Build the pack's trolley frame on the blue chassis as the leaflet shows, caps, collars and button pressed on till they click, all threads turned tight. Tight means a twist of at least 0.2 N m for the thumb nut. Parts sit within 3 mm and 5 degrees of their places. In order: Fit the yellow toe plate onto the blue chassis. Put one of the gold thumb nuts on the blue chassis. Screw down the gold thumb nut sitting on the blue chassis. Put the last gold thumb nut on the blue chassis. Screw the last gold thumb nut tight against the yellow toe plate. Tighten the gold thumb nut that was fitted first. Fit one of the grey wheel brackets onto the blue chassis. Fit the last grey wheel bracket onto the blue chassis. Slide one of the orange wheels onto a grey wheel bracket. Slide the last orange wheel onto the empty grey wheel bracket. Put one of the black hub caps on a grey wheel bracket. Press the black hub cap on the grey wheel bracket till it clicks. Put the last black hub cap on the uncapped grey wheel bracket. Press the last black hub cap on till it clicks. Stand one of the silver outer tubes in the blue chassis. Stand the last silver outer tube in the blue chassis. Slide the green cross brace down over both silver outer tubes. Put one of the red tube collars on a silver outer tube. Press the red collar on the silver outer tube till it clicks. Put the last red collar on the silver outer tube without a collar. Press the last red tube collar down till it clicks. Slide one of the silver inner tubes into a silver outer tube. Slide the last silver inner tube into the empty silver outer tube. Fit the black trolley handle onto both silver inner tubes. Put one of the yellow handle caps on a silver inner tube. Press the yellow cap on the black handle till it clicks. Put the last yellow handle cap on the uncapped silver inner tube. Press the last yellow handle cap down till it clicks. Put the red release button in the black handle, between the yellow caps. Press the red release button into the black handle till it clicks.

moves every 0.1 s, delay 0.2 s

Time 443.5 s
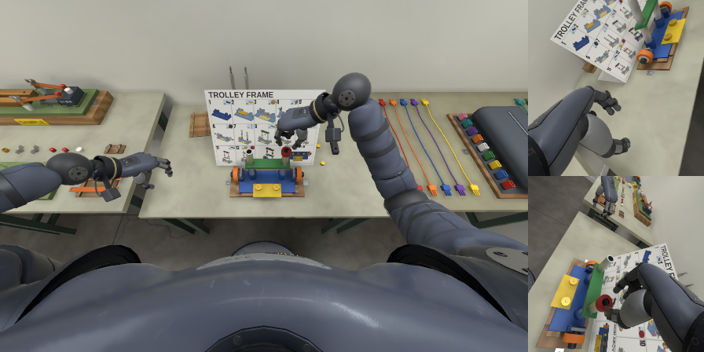C563 R517613333498600499403499526015t515527625i514570626m506543575r490540566l479539560e587609284 L411637316500600500435500424050t515486625i524421625m507420625r490460566l478461560e360550239 E500563

Rt500501500i500498500
Rt500498500i500502500
R508499503500501501500t500489500i500511500
R519499509500503502500t500486500i500514500
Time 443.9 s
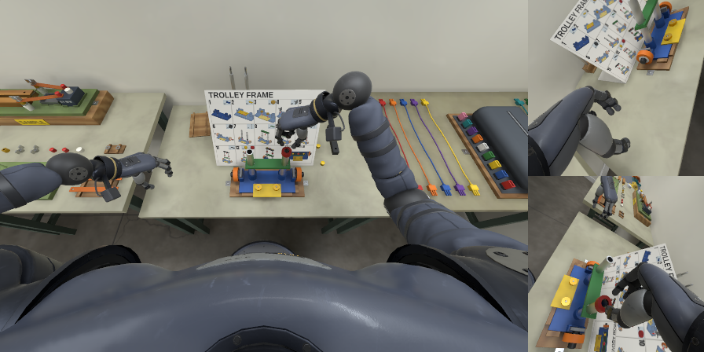C563 R517613333498600499403499526010t515529624i515565625m507543575r490540566l479539560e587609284 L411637316500600500435500424050t515486625i524421625m507420625r490460566l478461560e360550239 E500563

R531501515500506503500
R541503519499508505500
R545505521498510506500
R545508521497512505500
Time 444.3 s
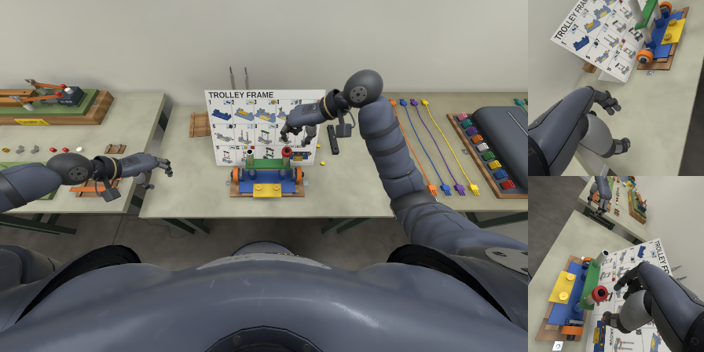C563 R524612337496600500405496530028t515517624i515577625m506543575r490540566l479539560e592608282 L411637316500600500435500424050t515486625i524421625m507420625r490460566l478461560e360550239 E500563

R543513521496513505500
R542518522495513506500
R539523521493514506500e503503491
R536527520492514506500
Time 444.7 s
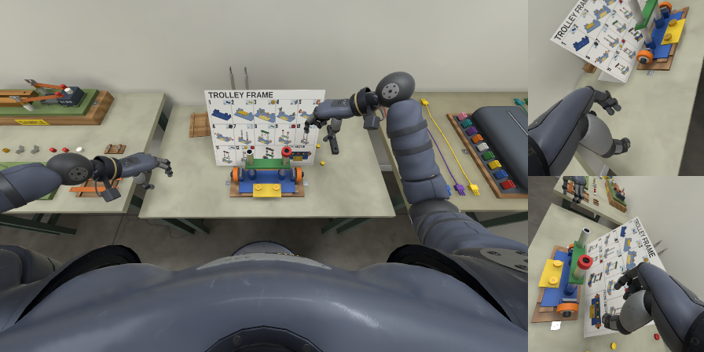C563 R543616346487599497412490546031t515515624i515578625m506543575r490540566l479539560e599607275 L411637316500600500435500424050t515486625i524421625m507420625r490460566l478461560e360550239 E500563

R531530520492514505500
R528531520492513505500
R522532521491513505500
R516531523490513504500
